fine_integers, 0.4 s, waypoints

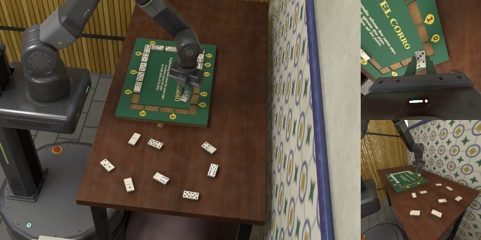R 529 77 85, 0 0 -100, 95 -31 0, 23. Base. Camera 659 -1175 1373, -8 66 -75, 99 13 1
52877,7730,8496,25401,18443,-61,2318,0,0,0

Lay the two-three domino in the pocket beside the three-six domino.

55066,20487,7764,22679,21747,5,1508,-2,3,3
